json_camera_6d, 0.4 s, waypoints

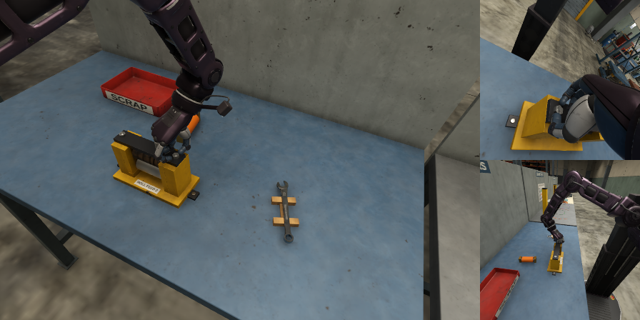R -145 -6 619, -5 69 73, -75 46 -48, 8, tips 14 25 91, 15 54 92, 6 37 61, -8 33 54, -18 32 48. Base. Camera 573, 5 -69 -72
{"arm": {"position": [-0.145, -0.006, 0.619], "rotation": [0.664, 0.565, -0.490, -0.746, 0.458, -0.484], "gripper": 0.008, "thumb": [0.014, 0.025, 0.091], "index": [0.015, 0.054, 0.092], "middle": [0.006, 0.037, 0.061], "ring": [-0.008, 0.033, 0.054], "little": [-0.018, 0.032, 0.048]}, "base": [0.000, 0.000, 0.000]}

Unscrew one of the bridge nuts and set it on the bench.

{"arm": {"position": [-0.144, -0.007, 0.621], "rotation": [-0.195, 0.711, -0.676, -0.980, -0.177, 0.095], "gripper": 0.008, "thumb": [0.014, 0.025, 0.091], "index": [0.014, 0.054, 0.092], "middle": [0.006, 0.037, 0.061], "ring": [-0.008, 0.033, 0.055], "little": [-0.018, 0.032, 0.049]}, "base": [0.000, 0.000, -0.001]}
